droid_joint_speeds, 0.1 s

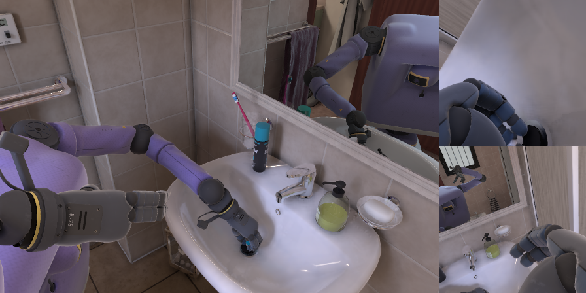R joints 111 39 -44 131 -97 89 -59, 405 -65 1202, 7 79 -61, 99 -13 -6, 83, tips 17 -11 104, 26 92 107, 7 92 107. L joints 71 45 -77 91 42 -43 19, 633 231 737, 20 14 -97, -81 57 -8, 8, tips 17 -27 105, 26 -51 106, 7 -51 106. Torso joints 229. Camera 524 -414 1531, 3 82 -57, 100 -3 1

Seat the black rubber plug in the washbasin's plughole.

[-0.01, 0.00, -0.01, -0.01, -0.01, -0.01, -0.01, 0.00, 0.000, 0.000, 0.000, 0.000, 0.000, 0.000, 0.000, 0.000, 0.000, -0.05, -0.04, -0.01, -0.09, -0.03, 0.08, -0.01, 1.00, 0.000, 0.000, 0.000, 0.000, -0.010, -0.001, 0.000, 0.000, 0.000, -0.001]
